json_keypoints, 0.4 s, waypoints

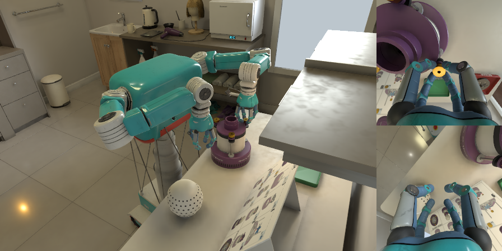R 440 -181 202, 0 1 -100, 98 21 0, 32, tips 0 -23 124, 23 0 123, 0 23 123, -22 0 123. L 455 92 172, 0 -1 -100, -82 57 -1, 19, tips 0 16 123, 17 0 123, 0 -16 123, -16 0 123. Base. Camera 945 -754 783, -59 59 -55, 74 67 -6
{"right": {"points": [440.9, -182.0, 322.3, 415.0, -186.5, 202.4, 465.9, -175.3, 202.3], "thumb": [0.0, -22.8, 123.7], "index": [22.6, 0.0, 123.3], "middle": [0.0, 22.7, 123.0], "ring": [-22.3, 0.0, 123.1]}, "left": {"points": [454.9, 92.9, 292.3, 439.0, 103.0, 172.2, 470.9, 80.6, 172.4], "thumb": [0.0, 16.1, 123.3], "index": [16.6, 0.0, 123.0], "middle": [0.0, -16.3, 123.5], "ring": [-16.1, 0.0, 123.3]}, "base": [0.0, 0.0, 0.000]}

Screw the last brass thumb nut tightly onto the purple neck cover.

{"right": {"points": [440.9, -181.7, 322.7, 415.0, -186.2, 202.7, 466.1, -175.1, 202.7], "thumb": [0.0, -22.9, 123.7], "index": [22.7, 0.0, 123.3], "middle": [0.0, 22.8, 123.0], "ring": [-22.5, 0.0, 123.0]}, "left": {"points": [454.1, 93.3, 291.8, 447.0, 102.1, 171.8, 461.3, 83.1, 171.9], "thumb": [0.0, 5.1, 118.2], "index": [2.8, 1.0, 115.9], "middle": [-1.0, -0.7, 115.8], "ring": [-0.6, 1.0, 115.7]}}
